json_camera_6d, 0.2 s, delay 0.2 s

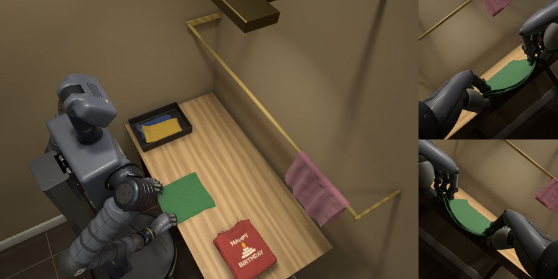R -181 379 1489, 43 13 90, 60 -78 -17, 0, tips 15 37 126, 21 51 126, 4 51 127, -13 47 122, -27 48 110. L -253 269 1563, 56 35 75, -79 51 35, 1, tips 16 -40 123, 21 -55 125, 4 -58 125, -13 -53 122, -28 -55 109. Base. Camera 2248, 4 -59 -81
{"right": {"position": [-0.181, 0.379, 1.489], "rotation": [-0.680, -0.608, 0.409, 0.596, -0.784, -0.173], "gripper": 0.000, "thumb": [0.015, 0.037, 0.126], "index": [0.021, 0.051, 0.126], "middle": [0.004, 0.051, 0.127], "ring": [-0.013, 0.047, 0.122], "little": [-0.027, 0.048, 0.110]}, "left": {"position": [-0.253, 0.269, 1.563], "rotation": [0.254, 0.785, -0.565, -0.786, 0.508, 0.353], "gripper": 0.001, "thumb": [0.016, -0.040, 0.123], "index": [0.021, -0.055, 0.125], "middle": [0.004, -0.058, 0.125], "ring": [-0.013, -0.053, 0.122], "little": [-0.028, -0.055, 0.109]}, "base": [0.000, 0.000, 0.000]}

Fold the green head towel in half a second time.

{"right": {"position": [-0.174, 0.366, 1.478], "rotation": [-0.683, -0.605, 0.408, 0.627, -0.773, -0.098], "gripper": 0.000, "thumb": [0.017, 0.061, 0.117], "index": [0.019, 0.039, 0.121], "middle": [0.005, 0.043, 0.123], "ring": [-0.013, 0.047, 0.122], "little": [-0.027, 0.048, 0.110]}, "left": {"position": [-0.245, 0.256, 1.552], "rotation": [0.250, 0.783, -0.570, -0.822, 0.482, 0.302], "gripper": 0.000, "thumb": [0.016, -0.043, 0.122], "index": [0.021, -0.053, 0.124], "middle": [0.004, -0.058, 0.124], "ring": [-0.013, -0.054, 0.122], "little": [-0.028, -0.055, 0.109]}, "base": [0.000, 0.000, 0.000]}
